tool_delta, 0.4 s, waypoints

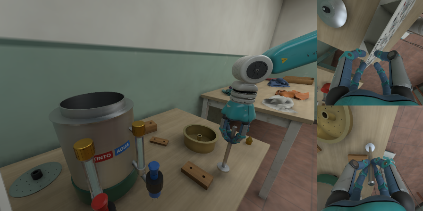R 234 235 322, -1 100 0, 4 0 -100, 6, tips 0 -9 123, 12 0 123, 0 10 124, -8 0 123. L -443 61 -33, 1 100 0, 91 -1 42, 30, tips 0 22 123, 22 0 123, 0 -22 123, -22 0 123. Base. Camera 394, 0 35 94, 100 0 0

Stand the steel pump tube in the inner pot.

R451506417500501499494t500514493i481500488m501479488r517500489 L500500500500500500501t500500500i500500500m500500500 B500500500
